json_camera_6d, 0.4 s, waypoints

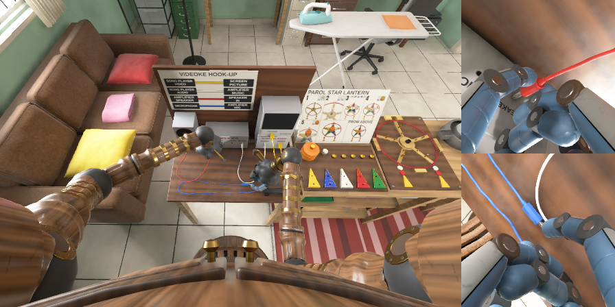R 116 140 1015, -45 44 78, 89 22 39, 0, tips 0 22 145, 20 0 179, 0 -25 102, -20 0 179. L -108 -17 1090, -1 20 98, -1 98 -20, 0, tips 0 -22 144, 15 -1 181, 0 24 103, -14 -1 182. Base. Head 0 60. Camera 1008, 0 -49 -87
{"right": {"position": [0.116, 0.140, 1.015], "rotation": [-0.001, -0.869, 0.496, 0.893, 0.222, 0.391], "gripper": 0.000, "thumb": [0.000, 0.022, 0.145], "index": [0.020, 0.000, 0.179], "middle": [0.000, -0.025, 0.102], "ring": [-0.020, 0.000, 0.179]}, "left": {"position": [-0.108, -0.017, 1.090], "rotation": [1.000, 0.015, 0.005, -0.013, 0.980, -0.198], "gripper": 0.000, "thumb": [0.000, -0.022, 0.144], "index": [0.015, -0.001, 0.181], "middle": [0.000, 0.024, 0.103], "ring": [-0.014, -0.001, 0.182]}, "base": [0.000, 0.000, 0.000], "head": [0.000, 1.051]}

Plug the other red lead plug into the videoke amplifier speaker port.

{"right": {"position": [0.116, 0.140, 1.015], "rotation": [-0.002, -0.868, 0.496, 0.892, 0.223, 0.393], "gripper": 0.000, "thumb": [0.000, 0.027, 0.139], "index": [0.020, 0.000, 0.179], "middle": [0.000, -0.025, 0.111], "ring": [-0.020, 0.000, 0.179]}, "left": {"position": [-0.109, -0.027, 1.096], "rotation": [1.000, 0.019, -0.006, -0.020, 0.980, -0.196], "gripper": 0.000, "thumb": [0.000, -0.028, 0.136], "index": [0.005, -0.001, 0.176], "middle": [0.000, 0.026, 0.111], "ring": [-0.004, -0.001, 0.176]}, "base": [0.000, 0.000, 0.000], "head": [0.003, 1.050]}
